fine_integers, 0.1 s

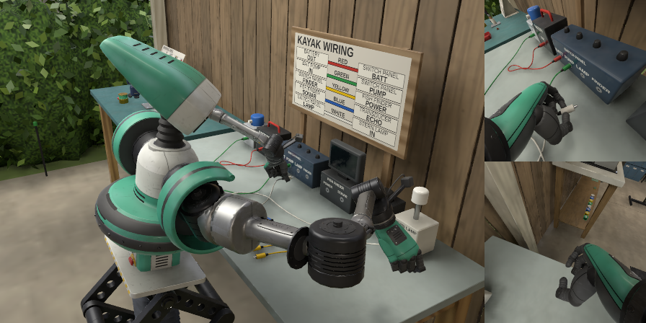R 514 -362 120, 38 19 -90, -1 -98 -20, 12, tips 17 28 106, 17 67 107, 6 43 74, -10 40 66, -21 39 60. L 585 272 44, 32 -21 -93, -25 -96 13, 0, tips 17 -35 106, 18 -57 108, 6 -44 64, -10 -42 57, -21 -42 52. Base. Camera -255 -940 805, 43 80 -42, 88 -48 -1
51402,-36152,11987,-28830,670,-5730,1237,1743,2763,10624,1733,6665,10726,628,4336,7396,-968,3996,6594,-2140,3873,5960,58546,27170,4395,29030,-3416,5121,41,1749,-3495,10592,1848,-5689,10773,605,-4384,6425,-962,-4224,5733,-2133,-4156,5214,0,0,0

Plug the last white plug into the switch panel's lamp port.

51405,-36154,11996,-28831,673,-5731,1269,1750,2722,10624,1717,6717,10723,626,4363,7415,-976,4020,6550,-2120,3869,5964,59700,31786,4140,29667,-432,5355,0,2049,-5587,9197,2337,-3652,9336,605,-4437,6320,-1062,-4311,5560,-2121,-4156,5107,2,-14,1
